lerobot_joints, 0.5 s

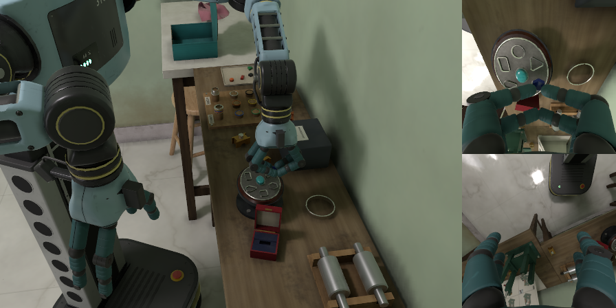R joints 6 104 1 128 -75 87 127, 353 -343 263, 0 0 -100, 0 100 0, 112, tips 19 -66 131, 19 66 131, -19 66 131, -19 -66 131. L joints 84 27 -102 93 -97 62 93, 487 27 98, 10 -22 -97, 90 43 -1, 5, tips 19 10 109, 19 -11 110, -19 -6 107, -19 6 107. Torso joints 757. Base. Camera 620 -629 717, -26 72 -64, 95 32 -1
{"right_j1.pos": 6.3, "right_j2.pos": 103.7, "right_j3.pos": 0.6, "right_j4.pos": 128.0, "right_j5.pos": -75.0, "right_j6.pos": 87.1, "right_j7.pos": 127.0, "right_grip.pos": 100, "right_thumb_x.pos": 18.6, "right_thumb_y.pos": -65.8, "right_thumb_z.pos": 131.2, "right_index_x.pos": 18.6, "right_index_y.pos": 65.7, "right_index_z.pos": 131.2, "right_middle_x.pos": -18.6, "right_middle_y.pos": 65.7, "right_middle_z.pos": 131.2, "right_ring_x.pos": -18.6, "right_ring_y.pos": -65.7, "right_ring_z.pos": 131.2, "left_j1.pos": 83.6, "left_j2.pos": 27.2, "left_j3.pos": -101.6, "left_j4.pos": 93.2, "left_j5.pos": -97.1, "left_j6.pos": 62.2, "left_j7.pos": 93.2, "left_grip.pos": 5, "left_thumb_x.pos": 18.6, "left_thumb_y.pos": 10.1, "left_thumb_z.pos": 109.2, "left_index_x.pos": 18.6, "left_index_y.pos": -11.3, "left_index_z.pos": 109.9, "left_middle_x.pos": -18.6, "left_middle_y.pos": -5.8, "left_middle_z.pos": 107.2, "left_ring_x.pos": -18.6, "left_ring_y.pos": 5.6, "left_ring_z.pos": 107.2, "t1.pos": 756.7, "forward.pos": 0.0, "left.pos": 0.0, "turn_left.pos": 0.0}

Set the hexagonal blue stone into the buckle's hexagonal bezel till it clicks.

{"right_j1.pos": 6.4, "right_j2.pos": 103.6, "right_j3.pos": 0.5, "right_j4.pos": 128.0, "right_j5.pos": -75.0, "right_j6.pos": 87.1, "right_j7.pos": 126.9, "right_grip.pos": 100, "right_thumb_x.pos": 18.6, "right_thumb_y.pos": -65.8, "right_thumb_z.pos": 131.2, "right_index_x.pos": 18.6, "right_index_y.pos": 65.7, "right_index_z.pos": 131.2, "right_middle_x.pos": -18.6, "right_middle_y.pos": 65.7, "right_middle_z.pos": 131.2, "right_ring_x.pos": -18.6, "right_ring_y.pos": -65.7, "right_ring_z.pos": 131.2, "left_j1.pos": 81.2, "left_j2.pos": 21.7, "left_j3.pos": -101.9, "left_j4.pos": 87.3, "left_j5.pos": -98.8, "left_j6.pos": 60.4, "left_j7.pos": 94.5, "left_grip.pos": 0, "left_thumb_x.pos": 18.6, "left_thumb_y.pos": 4.3, "left_thumb_z.pos": 104.6, "left_index_x.pos": 18.6, "left_index_y.pos": -1.2, "left_index_z.pos": 102.7, "left_middle_x.pos": -18.6, "left_middle_y.pos": -0.9, "left_middle_z.pos": 103.4, "left_ring_x.pos": -18.6, "left_ring_y.pos": 0.7, "left_ring_z.pos": 103.3, "t1.pos": 756.7, "forward.pos": -0.2, "left.pos": 0.2, "turn_left.pos": 0.0}
